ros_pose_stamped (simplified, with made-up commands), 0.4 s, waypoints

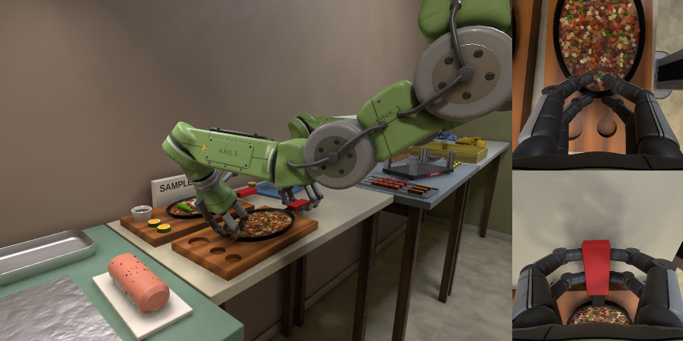R 497 -128 19, 0 0 -100, -100 -5 0, 27, tips 19 -23 130, 18 21 129, -18 21 129, -18 -22 129. L 482 170 48, 2 -49 -87, -100 -6 0, 13, tips 18 15 147, 18 -14 147, -18 -14 146, -18 14 146. Base. Camera -49 647 365, 67 -70 -23, -72 -69 1
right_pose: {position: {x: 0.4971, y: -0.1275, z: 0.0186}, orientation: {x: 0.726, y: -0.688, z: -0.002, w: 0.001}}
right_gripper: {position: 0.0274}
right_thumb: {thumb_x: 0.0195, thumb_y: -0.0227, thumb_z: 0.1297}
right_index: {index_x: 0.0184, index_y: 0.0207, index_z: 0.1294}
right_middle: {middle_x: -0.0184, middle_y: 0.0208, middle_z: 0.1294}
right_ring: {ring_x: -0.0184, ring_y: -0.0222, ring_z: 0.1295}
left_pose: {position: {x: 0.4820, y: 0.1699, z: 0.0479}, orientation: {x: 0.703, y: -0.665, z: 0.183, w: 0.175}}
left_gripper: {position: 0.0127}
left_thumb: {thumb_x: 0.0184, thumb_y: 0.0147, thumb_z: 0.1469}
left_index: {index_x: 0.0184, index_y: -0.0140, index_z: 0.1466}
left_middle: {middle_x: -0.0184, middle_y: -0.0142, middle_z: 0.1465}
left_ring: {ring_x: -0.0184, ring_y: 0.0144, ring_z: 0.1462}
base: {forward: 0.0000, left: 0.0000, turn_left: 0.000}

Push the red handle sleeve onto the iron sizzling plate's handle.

right_pose: {position: {x: 0.4965, y: -0.1294, z: 0.0190}, orientation: {x: 0.726, y: -0.688, z: -0.002, w: 0.001}}
right_gripper: {position: 0.0126}
right_thumb: {thumb_x: 0.0186, thumb_y: -0.0061, thumb_z: 0.1212}
right_index: {index_x: 0.0184, index_y: -0.0044, index_z: 0.1143}
right_middle: {middle_x: -0.0184, middle_y: -0.0043, middle_z: 0.1144}
right_ring: {ring_x: -0.0184, ring_y: 0.0050, ring_z: 0.1134}
left_pose: {position: {x: 0.4824, y: 0.1648, z: 0.0477}, orientation: {x: 0.702, y: -0.663, z: 0.188, w: 0.178}}
left_gripper: {position: 0.0126}
left_thumb: {thumb_x: 0.0184, thumb_y: 0.0140, thumb_z: 0.1468}
left_index: {index_x: 0.0184, index_y: -0.0143, index_z: 0.1467}
left_middle: {middle_x: -0.0184, middle_y: -0.0143, middle_z: 0.1471}
left_ring: {ring_x: -0.0184, ring_y: 0.0158, ring_z: 0.1467}
base: {forward: -0.0001, left: 0.0001, turn_left: 0.000}
